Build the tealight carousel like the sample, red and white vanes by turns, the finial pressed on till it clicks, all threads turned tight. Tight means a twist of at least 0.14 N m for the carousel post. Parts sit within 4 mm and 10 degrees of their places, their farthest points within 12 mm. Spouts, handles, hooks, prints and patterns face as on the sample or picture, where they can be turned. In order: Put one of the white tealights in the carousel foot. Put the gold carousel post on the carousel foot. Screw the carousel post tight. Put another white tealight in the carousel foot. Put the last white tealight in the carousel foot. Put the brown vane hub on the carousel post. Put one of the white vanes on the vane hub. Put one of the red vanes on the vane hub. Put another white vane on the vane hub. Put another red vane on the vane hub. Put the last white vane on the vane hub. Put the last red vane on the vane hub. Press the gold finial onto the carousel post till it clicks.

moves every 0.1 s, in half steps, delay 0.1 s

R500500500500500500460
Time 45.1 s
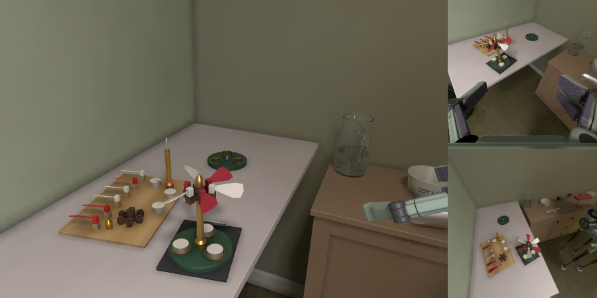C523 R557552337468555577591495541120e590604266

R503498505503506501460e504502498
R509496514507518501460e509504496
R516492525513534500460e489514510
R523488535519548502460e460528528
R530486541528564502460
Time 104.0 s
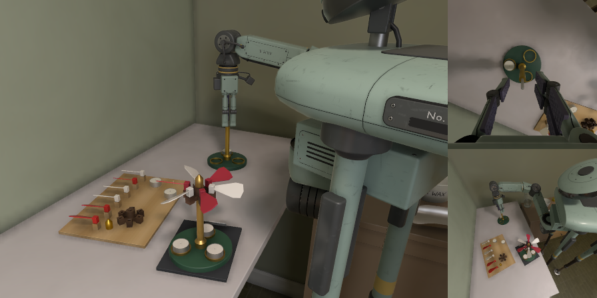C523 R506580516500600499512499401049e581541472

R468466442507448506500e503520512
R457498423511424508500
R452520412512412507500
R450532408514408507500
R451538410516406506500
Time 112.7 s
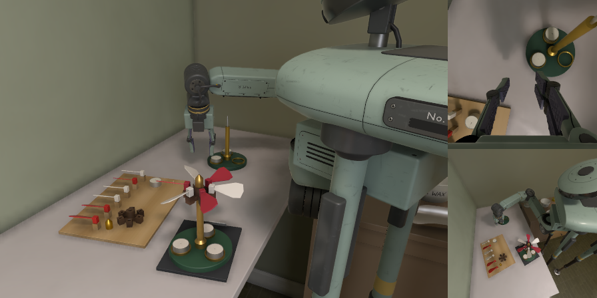C523 R481601492497595532599499510049e571556483

R408502408500412504500e452528520
R410508412504414505500e447526518
R417516422507426506500e448528516
R426524437507442506500
R450530464504466505500
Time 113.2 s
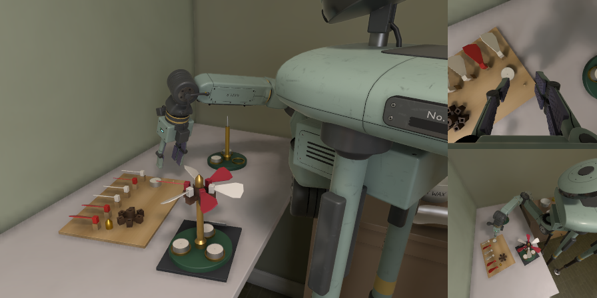C523 R459604471474593525569500572049e558562487

R472526487
R488518497
R496506502500500500500
hold
hold
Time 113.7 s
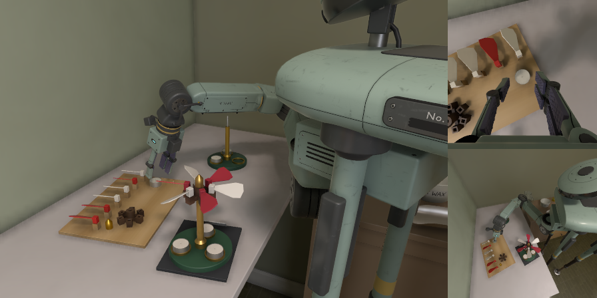C523 R455608470472593525565500576049e555564488

hold
hold
R495518504
R491536509
R489540510
R491530509
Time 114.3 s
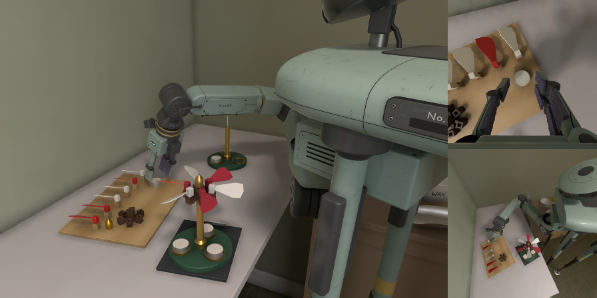C523 R454612471472593525565500576049e554566489

R495516504
hold
hold
R502500499500500500482
hold
R500500500
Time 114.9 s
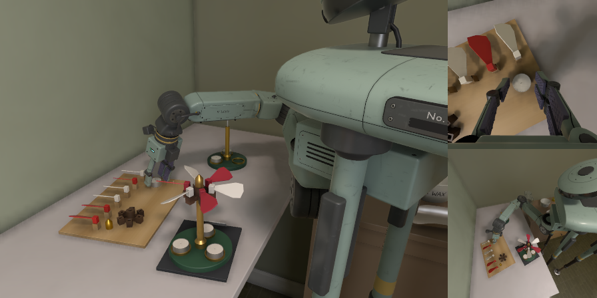C523 R453615472472593525565500576048e554568489

hold
hold
hold
R500498500
R500488500
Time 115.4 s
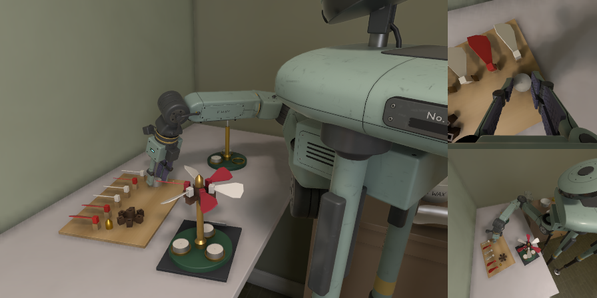C523 R453615472472593525565500576034e554567489

R502474499
R510450502500502500500
R526434508500506500500
R557444518498512501500
R587468525497518499500
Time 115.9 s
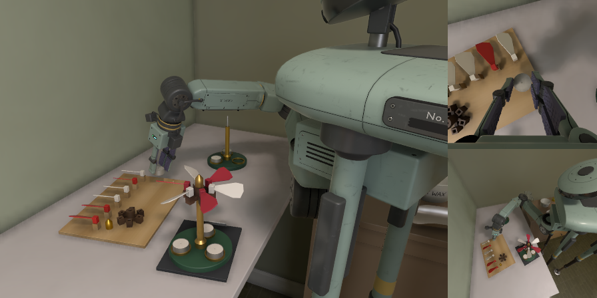C523 R459603473473593525568500573034e559562487

R609488535499524498500
R617498542499526498500e610516480
R617502551499526498500e612526474
R617504562499526498500
R609504568499526498500
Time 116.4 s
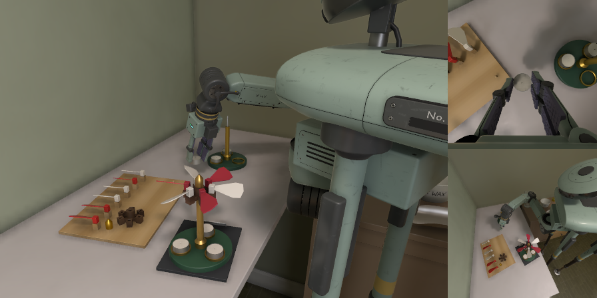C523 R491602486479593530584501555034e587566481

R604504575499528498500
R599502584502528499500
R590506588502526499500
R572522574502520499500
R555540560502516499500
